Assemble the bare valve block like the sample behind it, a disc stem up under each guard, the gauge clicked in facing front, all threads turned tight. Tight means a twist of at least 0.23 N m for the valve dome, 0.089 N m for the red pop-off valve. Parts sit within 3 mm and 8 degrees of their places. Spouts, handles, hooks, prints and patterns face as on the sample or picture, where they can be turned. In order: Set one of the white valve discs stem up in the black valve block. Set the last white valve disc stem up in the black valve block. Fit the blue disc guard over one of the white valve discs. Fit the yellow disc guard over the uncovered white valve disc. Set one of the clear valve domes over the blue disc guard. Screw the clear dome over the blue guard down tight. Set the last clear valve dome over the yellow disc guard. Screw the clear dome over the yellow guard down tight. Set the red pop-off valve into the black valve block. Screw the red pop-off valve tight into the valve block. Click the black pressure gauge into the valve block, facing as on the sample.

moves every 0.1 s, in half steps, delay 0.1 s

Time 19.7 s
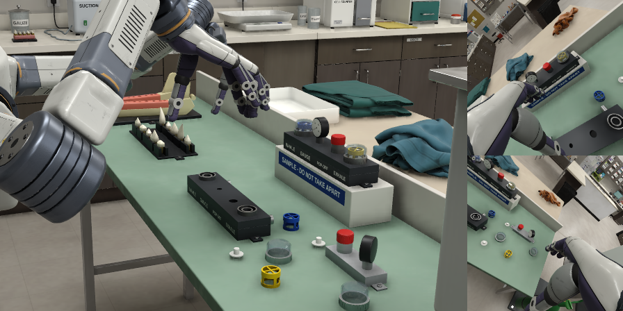C517 R489563512500600500592500539096t515488623i521606624m504606625r487607622l472604602e447561436 L502589627500600500408500461095t515512623i521394624m504394625r487393622l472396602e424579667

hold
B500504505
B500513519
B500524537
B501534552
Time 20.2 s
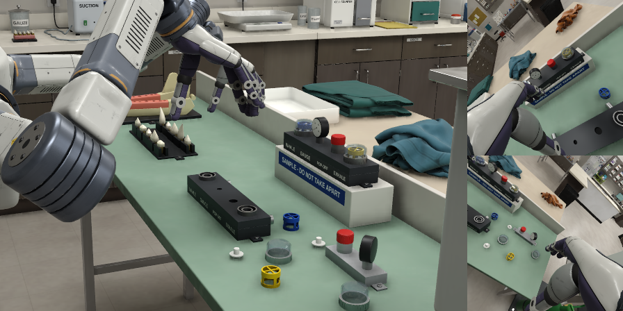C517 R490563522500600501590500544096t515488623i521606624m504606625r487607622l472604602e452561446 L496588638500600501410500456095t515512623i521394624m504394625r487393622l472396602e416579675

B502539560
B504541562
B506537557
B505529547
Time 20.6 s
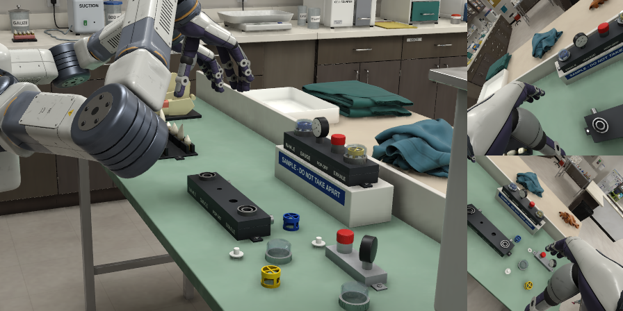C517 R486562564500600500580500560096t515488623i521606624m504606625r487607622l472604602e464561480 L472589679500600500420500440095t515512623i521394624m504394625r487393622l472396602e387579699

B504519532
B503508515
hold
hold
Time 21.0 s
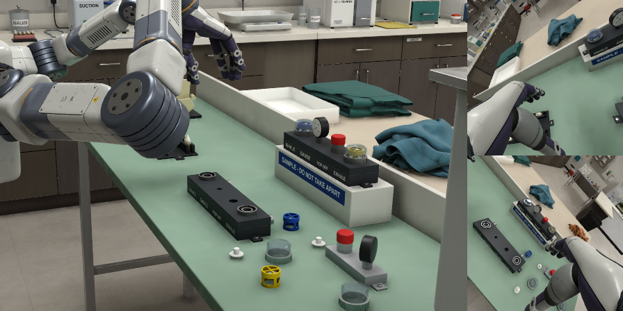C517 R484563577500600500577500564096t515488623i521606624m504606625r487607622l472604602e468561492 L463589690500600500423500436095t515512623i521394624m504394625r487393622l472396602e377579705

hold
hold
hold
hold
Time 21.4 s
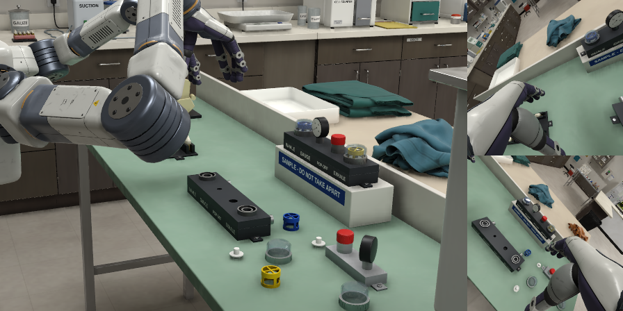C517 R485563576500600500577500564096t515488623i521606624m504606625r487607622l472604602e468561491 L463589690500600500423500436095t515512623i521394624m504394625r487393622l472396602e377579705

hold
hold
hold
hold
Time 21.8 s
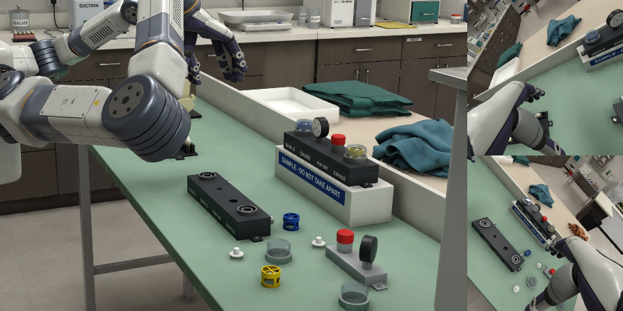C517 R485563576500600500577500564096t515488623i521606624m504606625r487607622l472604602e468561491 L464589689500600500423500436095t515512623i521394624m504394625r487393622l472396602e377579705

hold
Rr500499500
Ri501500500m501500500r500482501l500495503
Ri502500500r501452490l503467506
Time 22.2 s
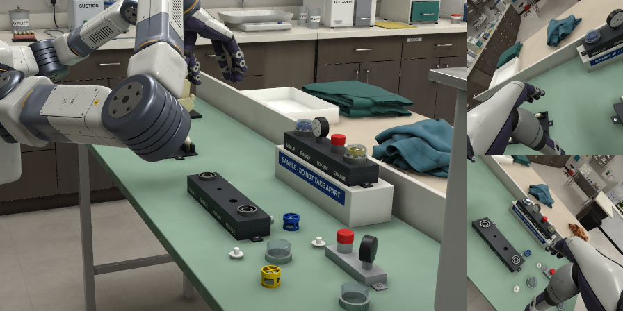C517 R485563576500600500577500564096t515488623i521606624m504606625r487601622l472603603e468561491 L464589689500600500423500436095t515512623i521394624m504394625r487393622l472396602e377579705

Ri502500500m502500500r502438461l507440489
Rr502458450l507444460
Rr501484459l502473455
Rl501496471
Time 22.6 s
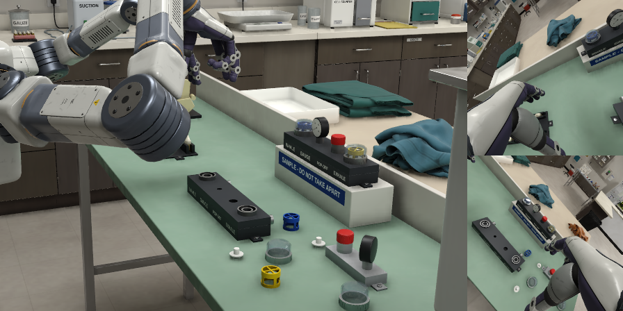C517 R485563576500600500577500564096t515488623i523606624m506606625r490540573l479537571e468561491 L463589689500600500423500436095t515512623i521394624m504394625r487393622l472396602e377579705

Rl500501490
R502502501t500504501i500494501m500495500r501501498l501500496
R514514502t500512501i500485501m500488500 L490500502
R533532503t500512501i501486501m500488500 L478498506
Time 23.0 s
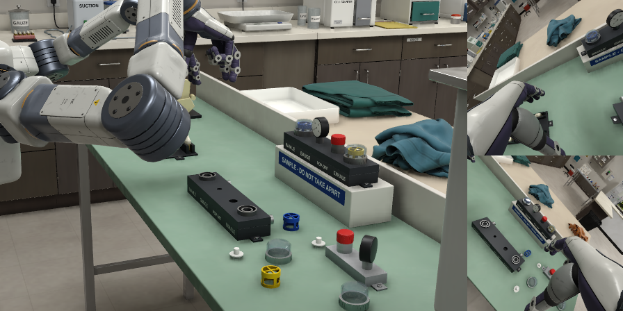C517 R486564576500600500577500564091t515493624i523597626m506600625r490540567l479539560e467561491 L463589690500600500423500436095t515512623i521394624m504394625r487393622l472396602e377579705

R552550505t500513500i501489500m500488500 L466498509
R567560507t500512500i500489500m500488500 L460498511
R576568506t500513500i500489500m500488500 L452498515
R579572508t500513500i500489500m500488500 L446496514e453494523
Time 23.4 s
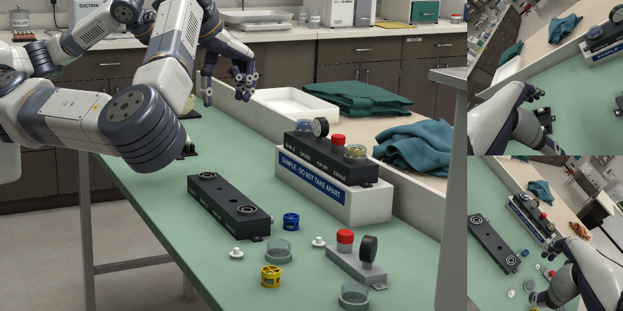C517 R498575577500600500577500564058t515509624i524582626m506584625r491541567l479539560e466565489 L455588692500600500423500436095t515512623i521394624m504394625r487393622l472396602e371580708

R579574508t500511500i500488500m500488500 L441496516e443482528
R579574508t500510500i500487500m500488500 L439496515e441484525
R577574507t500509500i500494500m500489500 L438498517e440498522
R579576510t500508500i500495500m500495500 L438496517e437492521
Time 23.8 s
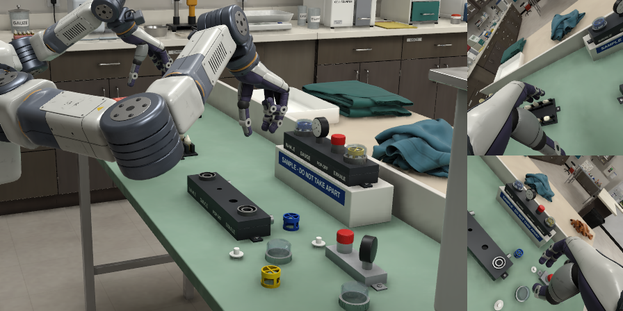C517 R514590579500600500577500564031t515523625i524568626m506569626r491541567l479539560e467567489 L443587695500600500423500436095t515512623i521394624m504394625r487393622l472396602e358578714

R577578509t500503500m500496500 L438496517e433482519
R575578508t500499500m500499500 L439494515e435482516
R569582506t500505499i499496499m500496499r499500499l500500499 L439496515e436492512
R567586507t500502500i500500499m500499500l499500500 L439496515
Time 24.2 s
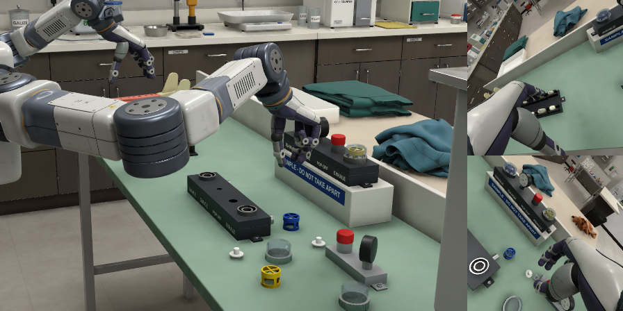C517 R530606580500600500577500564024t515526624i524565626m506566625r490541566l479539559e470568493 L430587698500600500423500436095t515512623i521394624m504394625r487393622l472396602e345576717

R558590507i500501500l500500501 L444498515
R551594507l500500501 L446498514
R537596505l501500500 L453496513
R523590503 L460498511
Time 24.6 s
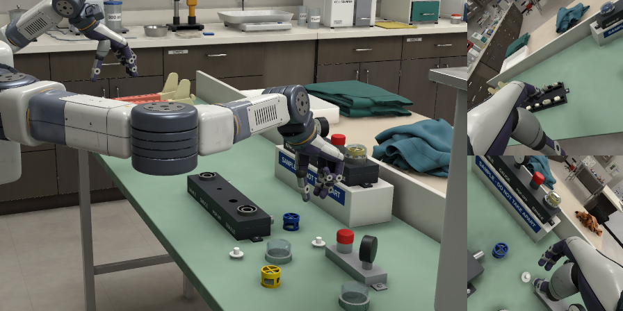C517 R540625581500600500577500564022t515528624i524566626m506565625r490540566l479539560e474570498 L419586701500600500423500436095t515512623i521394624m504394625r487393622l472396602e334576718

R511576500 L468498508
R504556502 L476498505
R500532500 L487498505
L495500502
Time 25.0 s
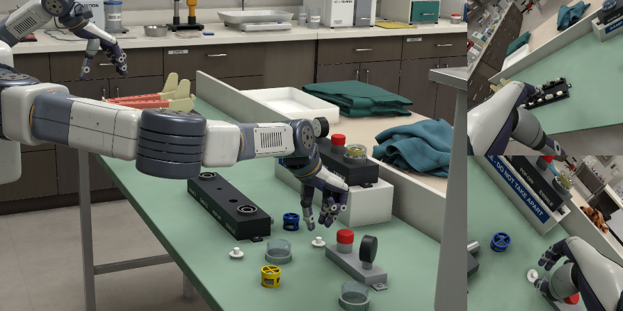C517 R541638581500600500577500564022t515528624i524566626m506565625r490540566l479539560e475573500 L414586703500600500423500436095t515512623i521394624m504394625r487393622l472396602e328576718

R500500500
L500500500
hold
R500506500t500506500i500494500m500495500e503494503
R502520501
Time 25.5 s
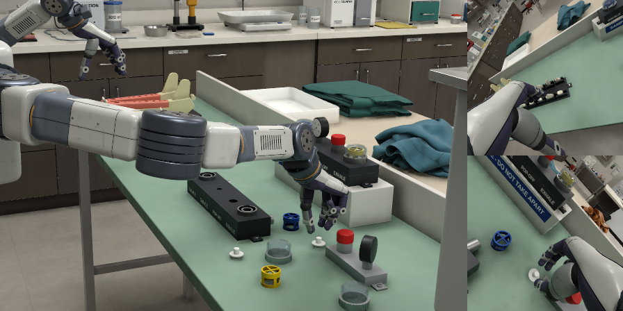C517 R541638581500600500577500564020t515529625i524564626m506564626r490540566l479539560e475572500 L414586703500600500423500436095t515512623i521394624m504394625r487393622l472396602e328576718

R502530501t500505500i500494500m500495500
R502534501t500505500i500494500m500495500
R502526501t500505500i500494500m500495500
R500514500t500505500i500494500m500494500
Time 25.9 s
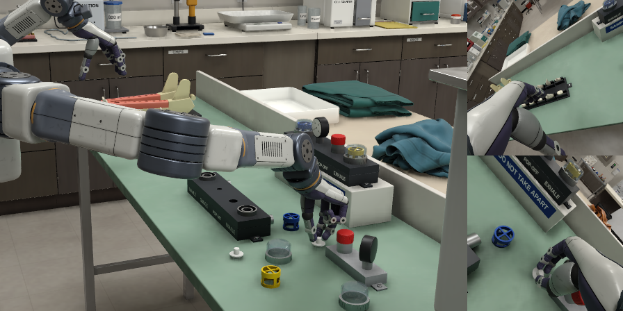C517 R542644582500600500577500564006t515536625i524556626m506557626r490540566l479539560e476573502 L414586703500600500423500436095t515512623i521394624m504394625r487393622l472396602e328576718

Rt500501500i500494500m500494500
Rt500504499i499497499m500499499
Rt501510496i499497497m500498497r500500498l500500498
Rt501515495i499497498m500497497r500500497
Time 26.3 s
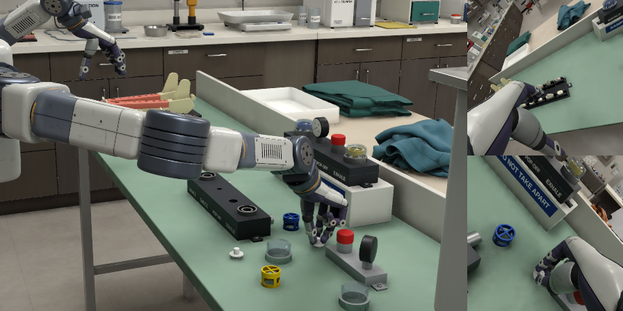C517 R542644582500600500577500564003t515537625i524554626m506555625r490540565l479539559e476573502 L414586703500600500423500436095t515512623i521394624m504394625r487393622l472396602e328576718

R499492502t501512496i499495498l501500497
R495474507i498494498m500494498r500500497
R482458523i498493497r500500497l501501497
R463452547
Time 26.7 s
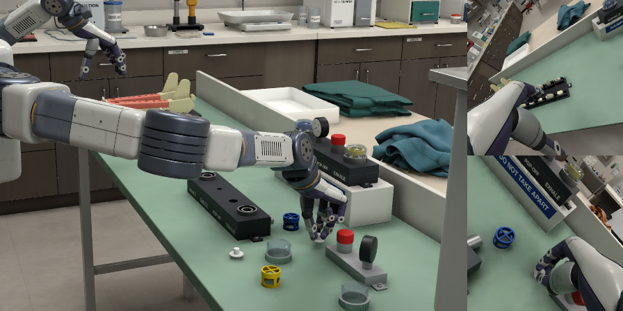C517 R540640583500600500577500564002t515538624i524554626m507556626r490540561l479539556e476572501 L414586703500600500423500436095t515512623i521394624m504394625r487393622l472396602e328576718

R445458568m499494497r500501497l500500498
R434470583l500500498
R428480587e522490540 Le500498500
R425484590i498494498r500501497l500501498e525490550
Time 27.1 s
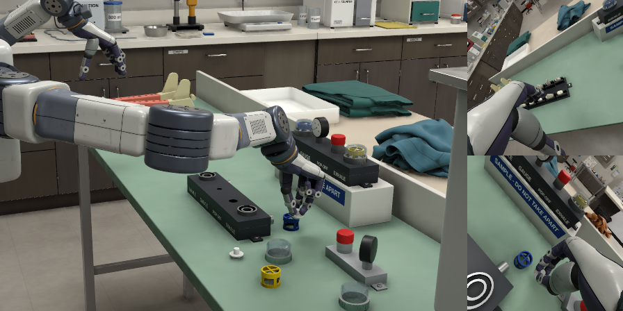C517 R528633599500600500577500564001t515538624i524554625m506555625r490541559l479540553e479571507 L414586703500600500423500436095t515512623i521394624m504394625r487393622l472396602e328576718

R427484589e526490557
R425486590
R427486590r500501499l500501499
R427486590
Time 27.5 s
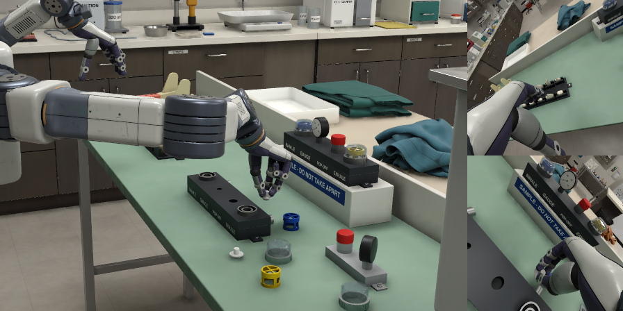C517 R513630617500600500577500564001t515538624i524554626m506555625r490542556l478541551e484570519 L414586703500600500423500436095t515512623i521394624m504394625r487393622l472396602e328576718

R425486590
R426486588
R426486588
R427486589e510488600
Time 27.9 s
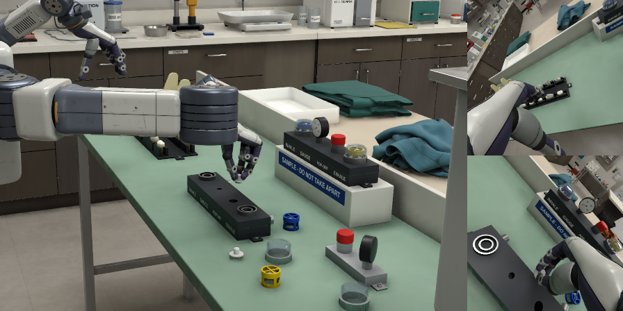C517 R498627635500600500577500564001t515538624i524554626m506555625r490542556l478541551e489569537 L414586703500600500423500436095t515512623i521394624m504394625r487393622l472396602e328576718

R430488588e504488604
R435496581e499492595
R447508562
R469520537
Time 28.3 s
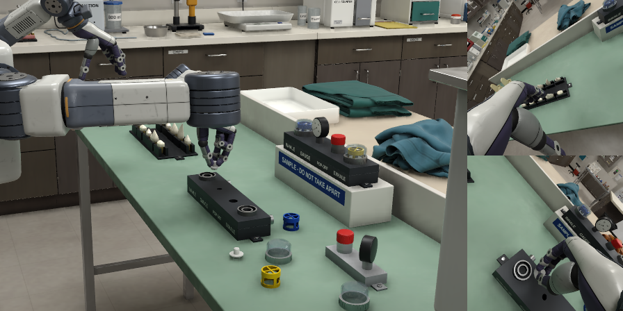C517 R484626652500600500577500564001t515538624i524554626m506555625r490542556l478541551e489567555 L414586703500600500423500436095t515512623i521394624m504394625r487393622l472396602e328576718

R487524516
R497516503
hold
hold
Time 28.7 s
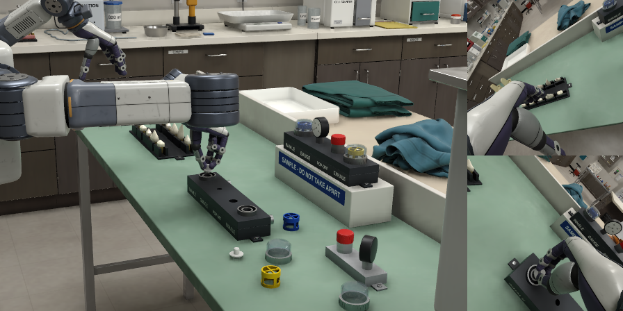C517 R483630654500600500577500564001t515538624i524554626m506555625r490542556l478541551e488569558 L414586703500600500423500436095t515512623i521394624m504394625r487393622l472396602e328576718

hold
R499508502
R501514503
R501518503
R502516501
